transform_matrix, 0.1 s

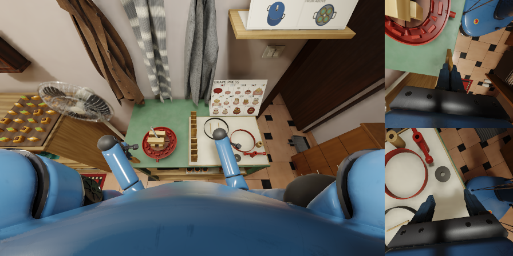R 372 -237 113, -14 -40 -90, -96 28 2, 70. L 319 381 176, 0 0 -100, -100 -2 0, 8. Base. Head 0 61. Camera 96 0 936, 49 0 -87, 0 -100 0
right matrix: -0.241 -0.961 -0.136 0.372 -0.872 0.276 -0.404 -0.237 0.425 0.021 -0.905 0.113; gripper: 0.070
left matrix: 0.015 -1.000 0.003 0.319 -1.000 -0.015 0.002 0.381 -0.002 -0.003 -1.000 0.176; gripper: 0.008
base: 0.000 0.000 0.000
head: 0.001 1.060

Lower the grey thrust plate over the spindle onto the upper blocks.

right matrix: -0.262 -0.951 -0.167 0.365 -0.819 0.310 -0.483 -0.292 0.511 0.010 -0.860 0.089
left matrix: 0.015 -1.000 0.003 0.319 -1.000 -0.015 0.003 0.381 -0.003 -0.003 -1.000 0.176; gripper: 0.000
